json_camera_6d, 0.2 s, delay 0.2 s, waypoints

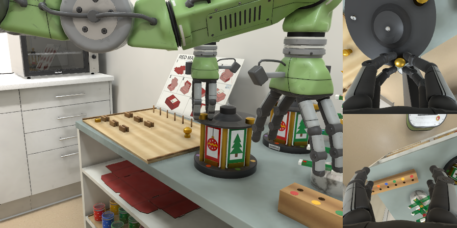R 200 56 497, -1 97 25, -34 -24 91, 126, tips 18 -74 147, 18 74 147, -18 74 147, -18 -74 147. L 83 -2 797, -1 97 25, 0 25 -97, 12, tips 19 14 147, 18 -14 146, -18 -14 147, -18 14 147. Base. Camera 353, 1 -97 -25
{"right": {"position": [0.200, 0.056, 0.497], "rotation": [-0.940, 0.077, -0.334, -0.342, -0.239, 0.909], "gripper": 0.126, "thumb": [0.018, -0.074, 0.147], "index": [0.018, 0.074, 0.147], "middle": [-0.018, 0.074, 0.147], "ring": [-0.018, -0.074, 0.147]}, "left": {"position": [0.083, -0.002, 0.797], "rotation": [1.000, 0.012, 0.002, -0.001, 0.250, -0.968], "gripper": 0.012, "thumb": [0.019, 0.014, 0.147], "index": [0.018, -0.014, 0.146], "middle": [-0.018, -0.014, 0.147], "ring": [-0.018, 0.014, 0.147]}, "base": [0.000, 0.000, 0.000]}

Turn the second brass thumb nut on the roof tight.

{"right": {"position": [0.200, 0.056, 0.497], "rotation": [-0.940, 0.078, -0.333, -0.342, -0.238, 0.909], "gripper": 0.126, "thumb": [0.018, -0.074, 0.147], "index": [0.018, 0.074, 0.147], "middle": [-0.018, 0.074, 0.147], "ring": [-0.018, -0.074, 0.147]}, "left": {"position": [0.084, -0.002, 0.797], "rotation": [1.000, 0.013, -0.003, -0.006, 0.249, -0.968], "gripper": 0.001, "thumb": [0.019, 0.008, 0.147], "index": [0.018, -0.010, 0.146], "middle": [-0.018, -0.009, 0.147], "ring": [-0.018, 0.009, 0.147]}, "base": [0.000, 0.000, 0.000]}
